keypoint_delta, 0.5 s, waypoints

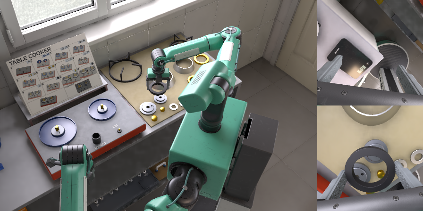R 36 1308 1289, 0 100 0, 100 0 6, 94. L -233 1105 577, 0 100 0, 36 0 93, 110. Base. Camera 1428, 2 75 66, 100 -3 0

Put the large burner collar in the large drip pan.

R394475439508499500488500499 L500500499500500501500500501 B500500500
